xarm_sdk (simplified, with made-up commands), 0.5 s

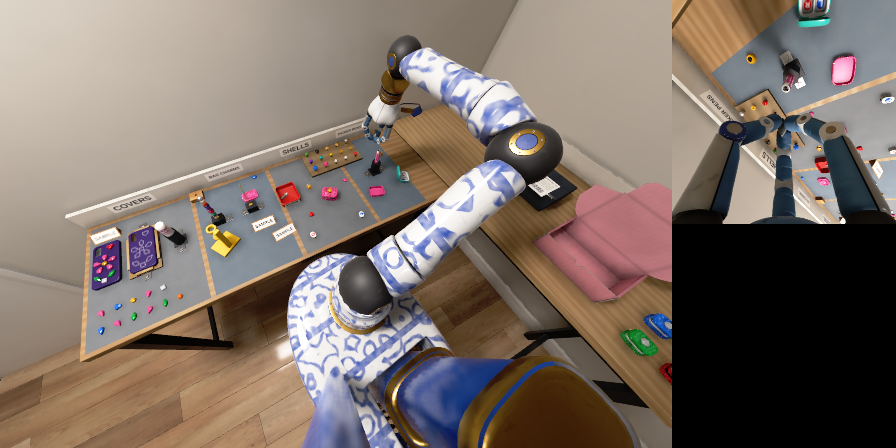R 434 -326 1019, 20 -3 -98, -39 92 -10, 6, tips 0 -12 146, 8 5 145, -10 6 147. Base. Camera -4 114 1511, 41 -27 -87, -55 -84 0
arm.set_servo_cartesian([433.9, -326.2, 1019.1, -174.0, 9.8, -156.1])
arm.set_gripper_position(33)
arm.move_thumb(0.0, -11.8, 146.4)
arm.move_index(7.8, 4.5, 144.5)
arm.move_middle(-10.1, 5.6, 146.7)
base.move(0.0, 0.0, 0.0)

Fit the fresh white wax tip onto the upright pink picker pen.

arm.set_servo_cartesian([425.5, -349.5, 996.1, -177.7, 5.0, -156.5])
arm.set_gripper_position(0)
arm.move_thumb(0.0, -7.3, 144.4)
arm.move_index(7.8, 3.5, 144.5)
arm.move_middle(-5.6, 0.1, 143.7)
base.move(0.1, 0.1, 0.0)
